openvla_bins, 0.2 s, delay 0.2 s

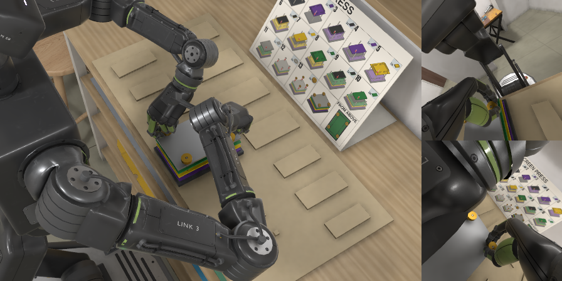R 39 -13 1361, -1 58 82, 54 -68 49, 10, tips 20 36 123, 23 57 124, 6 66 125, -10 42 56, -22 41 51. L -112 -32 1375, 0 58 82, 74 -54 39, 12, tips 20 -35 123, 23 -58 124, 7 -65 125, -10 -42 56, -22 -42 51. Base. Camera 1191, 0 -58 -81

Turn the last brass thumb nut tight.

129 128 128 129 125 126 29 133 122 129 129 131 128 128 136 131 128 128 128 128 128 128 129 129 128 128 127 126 30 135 134 130 128 126 128 128 122 130 128 128 128 128 128 128 128 128 128
